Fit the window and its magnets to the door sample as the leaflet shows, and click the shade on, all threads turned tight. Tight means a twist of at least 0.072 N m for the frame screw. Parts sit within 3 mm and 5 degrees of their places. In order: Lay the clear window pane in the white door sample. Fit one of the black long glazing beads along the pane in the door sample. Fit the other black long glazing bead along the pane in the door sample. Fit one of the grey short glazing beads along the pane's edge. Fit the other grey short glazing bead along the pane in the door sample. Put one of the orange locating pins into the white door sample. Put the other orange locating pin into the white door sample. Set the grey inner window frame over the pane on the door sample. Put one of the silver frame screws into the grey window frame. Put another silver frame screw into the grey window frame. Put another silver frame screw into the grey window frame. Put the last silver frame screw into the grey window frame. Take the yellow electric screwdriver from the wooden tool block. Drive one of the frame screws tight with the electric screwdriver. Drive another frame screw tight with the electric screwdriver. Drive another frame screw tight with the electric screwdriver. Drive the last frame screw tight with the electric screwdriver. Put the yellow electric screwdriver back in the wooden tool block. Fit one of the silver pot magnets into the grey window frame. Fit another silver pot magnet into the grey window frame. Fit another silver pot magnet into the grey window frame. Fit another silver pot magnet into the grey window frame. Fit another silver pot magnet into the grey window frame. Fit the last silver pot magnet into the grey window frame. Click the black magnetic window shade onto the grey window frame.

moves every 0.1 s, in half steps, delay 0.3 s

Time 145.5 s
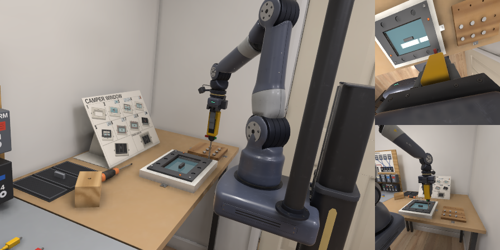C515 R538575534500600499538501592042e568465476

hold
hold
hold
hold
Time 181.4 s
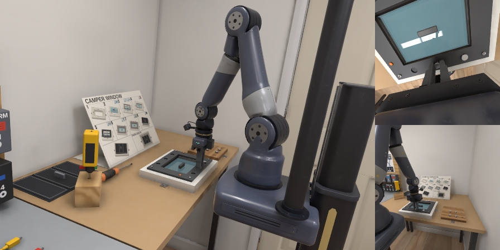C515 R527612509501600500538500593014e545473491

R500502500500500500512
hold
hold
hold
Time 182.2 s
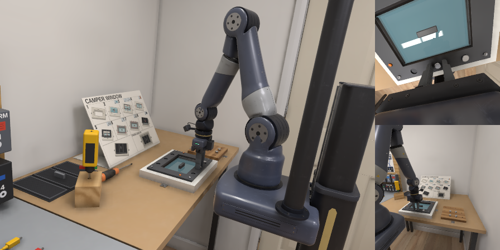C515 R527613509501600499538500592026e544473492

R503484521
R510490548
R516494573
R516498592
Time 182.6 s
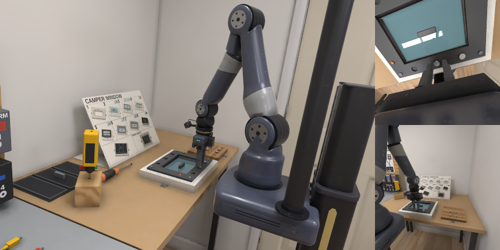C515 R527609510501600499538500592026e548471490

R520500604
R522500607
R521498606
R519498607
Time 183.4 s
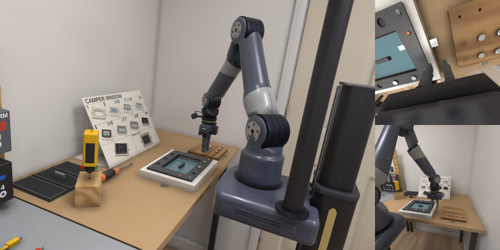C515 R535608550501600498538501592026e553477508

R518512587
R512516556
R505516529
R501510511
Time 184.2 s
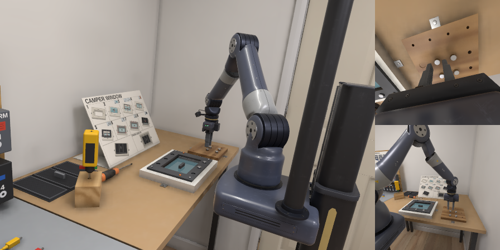C515 R540612579501600499538501592026e555489526

hold
R501498497
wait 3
R499508498501500502500
R499518498
R502522499
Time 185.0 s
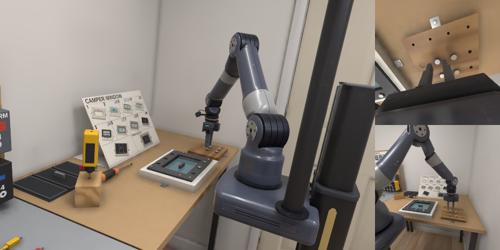C515 R540612578501600499538501592026e556489526

R502520499
R499512498
hold
hold
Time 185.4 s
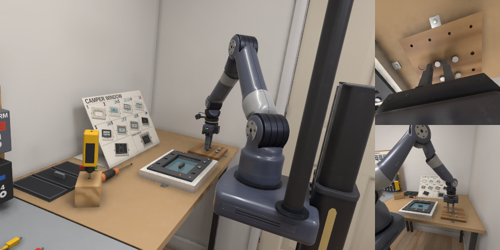C515 R541616578500600499538501592026e555491528

R502498499498500501474
hold
hold
hold
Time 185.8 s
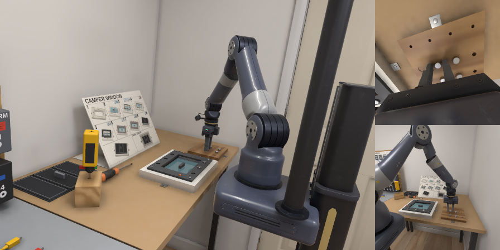C515 R540617578500600499538501592026e555492528

hold
hold
R500486500
R499472498
R497460495
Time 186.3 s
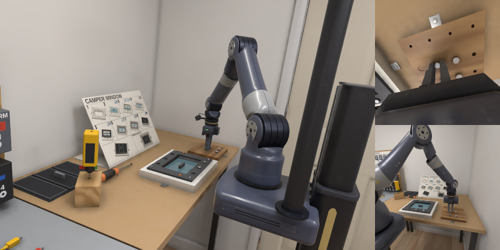C515 R540617578500600498538502592014e555492528

R489458487
R466464468
R445476447
R432488433
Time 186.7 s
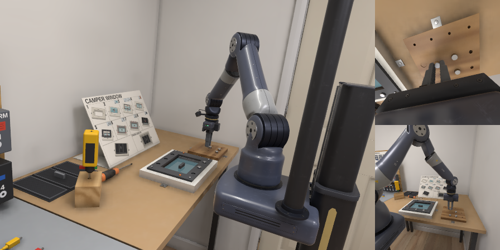C515 R540610578500600499538501592014e556489525

R424494428
R421498425501500502500
R421498425
R424500426
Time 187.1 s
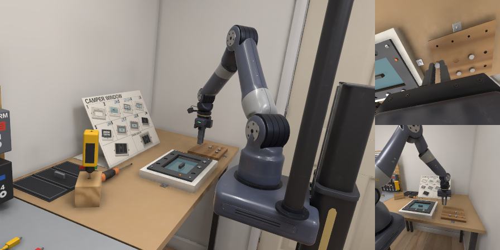C515 R525606564500600499538501592014e549483515

R424500428
R429506432
R440510441
R460516460
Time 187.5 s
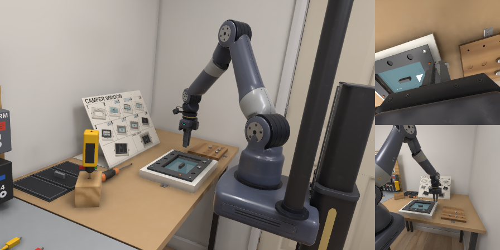C515 R510606550500600500538500592014e543481509

R479516479
R492510493500500500500
hold
hold
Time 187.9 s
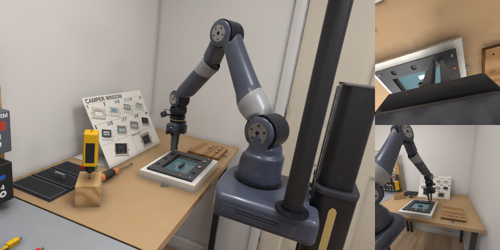C515 R498609539500600499538501592014e535482504

hold
hold
hold
R503500501
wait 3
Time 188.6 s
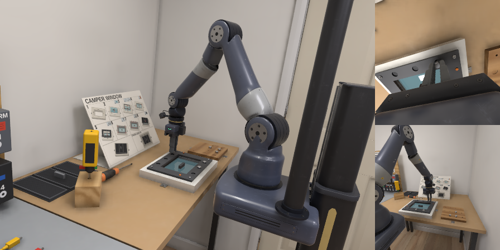C515 R498610539500600500538500592014e534483504

R502500499
R502504499
R502506499
R502508499
R502510499
R500510500
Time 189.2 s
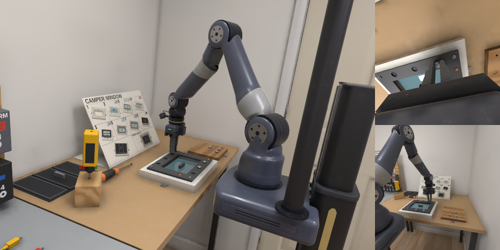C515 R498610539500600500538500592014e533483504

R500508500
hold
hold
R502500499
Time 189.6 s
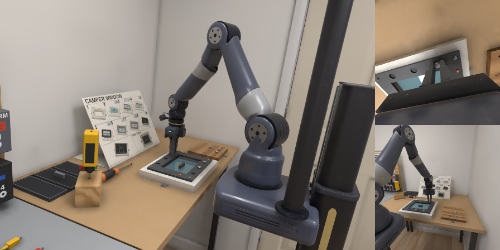C515 R498612539500600499538500592014e533484505

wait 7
R500500500500500500512
hold
hold
R502498499
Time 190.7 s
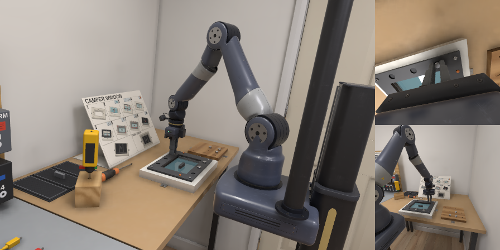C515 R498612539500600500538500592014e532484505

R502496499
R502488499
R503480501
R506478504
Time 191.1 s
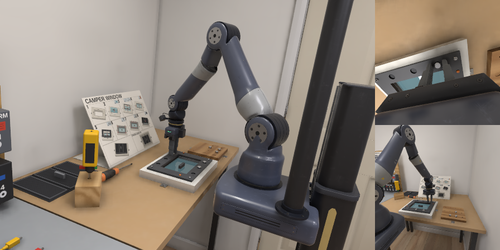C515 R498612539500600500538500592026e532484505

R516482510
R536488523
R555494535
R571496545
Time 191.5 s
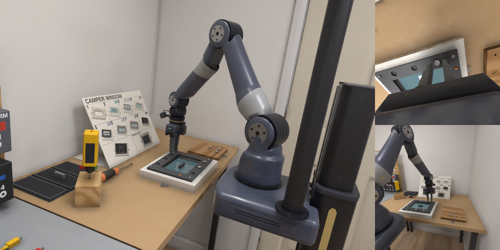C515 R499609539500600500538500592026e534482504

R581498551
R587500555499500498500
R588500557
R587498555
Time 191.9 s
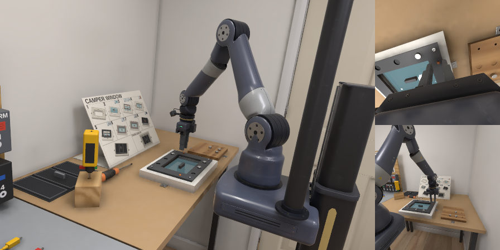C515 R514607549500600499538501592026e543481508

R585500554
R586500556
R585502554
R578508549
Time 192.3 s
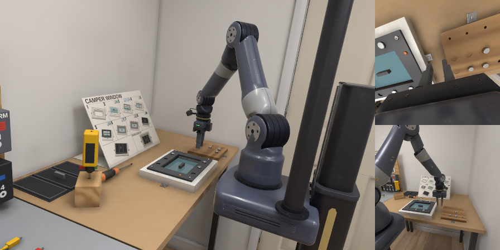C515 R530607560500600499538501592026e550481513

R565514542
R541518524
R520516513
R506510504
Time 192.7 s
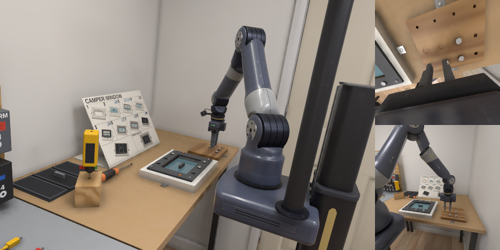C515 R548609571500600498538502592026e559483520

hold
hold
hold
hold
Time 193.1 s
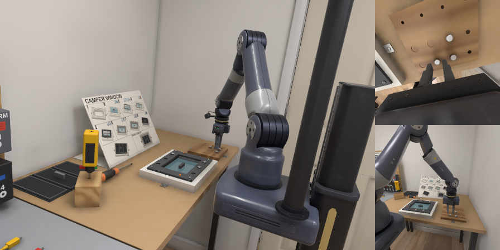C515 R552612574500600499538501592026e562486524

R499498498
R498498496
hold
R499500498
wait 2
R500506500
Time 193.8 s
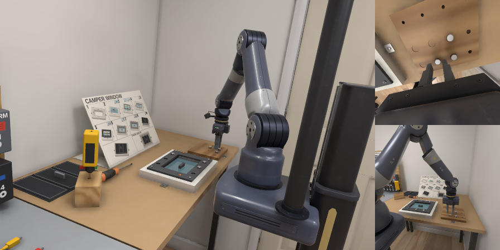C515 R552612573500600499538501592026e562486523

R500514500
R500520500
R501522497
R501516497
hold
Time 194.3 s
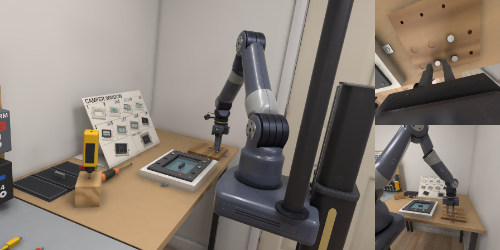C515 R552614573500600499538501592026e561487524

hold
R500500500501500502474
hold
hold
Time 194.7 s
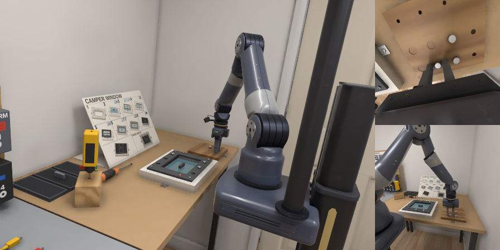C515 R552617573500600499538501592026e561489526

hold
hold
hold
R499486498
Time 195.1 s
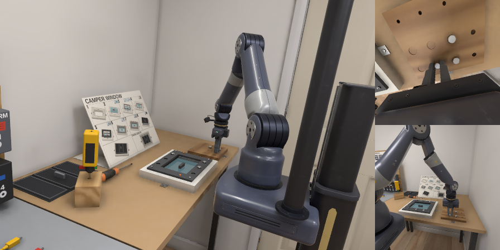C515 R552617573499600499538501592014e561489526

R499474498
R500462496
R496456488
R488460466
R477472440
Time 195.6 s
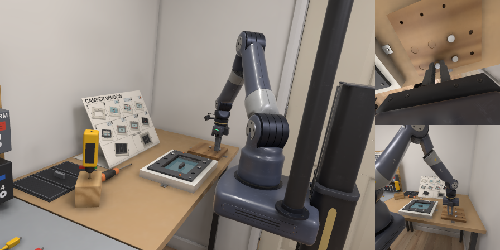C515 R552613573499600499538501592014e561487525

R469486419
R465494410
R464498404
R464498404
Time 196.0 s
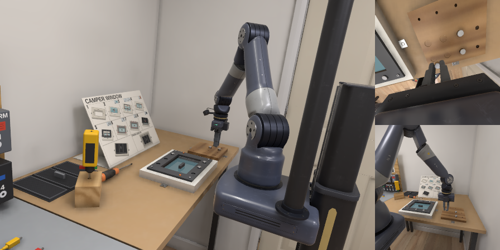C515 R548606564500600499538501592014e561480516

R465498406
R463500407
R463500407
R465500406
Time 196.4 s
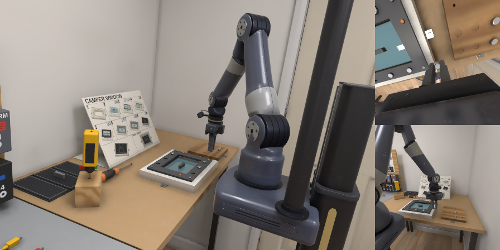C515 R540605543500600500538500592014e557475505

R465500406
R462500405
R462500405
R464502409
